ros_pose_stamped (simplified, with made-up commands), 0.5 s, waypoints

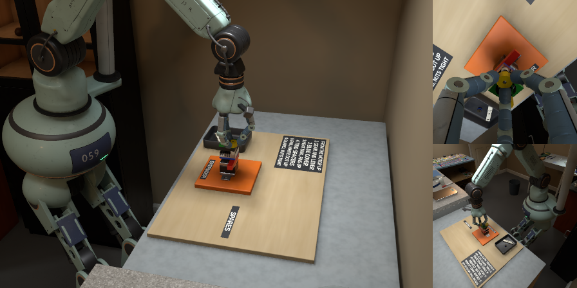R 476 130 135, 0 0 -100, -84 -54 0, 17, tips 0 -17 147, 15 8 147, -12 8 146. Base. Camera 1110 -698 717, -56 67 -49, 78 63 -3
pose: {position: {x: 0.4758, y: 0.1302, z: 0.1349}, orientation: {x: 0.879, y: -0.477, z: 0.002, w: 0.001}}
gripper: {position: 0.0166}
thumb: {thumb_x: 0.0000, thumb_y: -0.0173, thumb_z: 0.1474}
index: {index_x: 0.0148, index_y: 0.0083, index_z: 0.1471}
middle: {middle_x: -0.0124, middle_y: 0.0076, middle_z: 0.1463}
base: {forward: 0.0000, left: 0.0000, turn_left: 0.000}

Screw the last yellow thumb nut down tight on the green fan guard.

pose: {position: {x: 0.4758, y: 0.1305, z: 0.1355}, orientation: {x: 0.963, y: -0.268, z: 0.003, w: 0.000}}
gripper: {position: 0.0269}
thumb: {thumb_x: 0.0000, thumb_y: -0.0215, thumb_z: 0.1474}
index: {index_x: 0.0187, index_y: 0.0108, index_z: 0.1472}
middle: {middle_x: -0.0165, middle_y: 0.0094, middle_z: 0.1464}
base: {forward: 0.0002, left: 0.0000, turn_left: 0.000}
